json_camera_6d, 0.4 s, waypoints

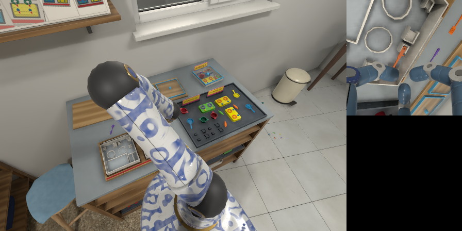R -81 48 860, -29 26 92, -36 -92 15, 18, tips 0 -17 133, 15 8 133, -15 9 133. Base. Camera 781, 0 -61 -79
{"arm": {"position": [-0.081, 0.048, 0.860], "rotation": [-0.887, 0.293, -0.357, -0.363, -0.920, 0.147], "gripper": 0.018, "thumb": [0.000, -0.017, 0.133], "index": [0.015, 0.008, 0.133], "middle": [-0.015, 0.009, 0.133]}, "base": [0.000, 0.000, 0.000]}

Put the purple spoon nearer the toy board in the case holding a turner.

{"arm": {"position": [-0.147, -0.021, 0.915], "rotation": [-0.892, 0.332, -0.307, -0.444, -0.770, 0.458], "gripper": 0.032, "thumb": [0.000, -0.025, 0.133], "index": [0.021, 0.012, 0.133], "middle": [-0.021, 0.012, 0.133]}, "base": [0.000, 0.000, 0.000]}
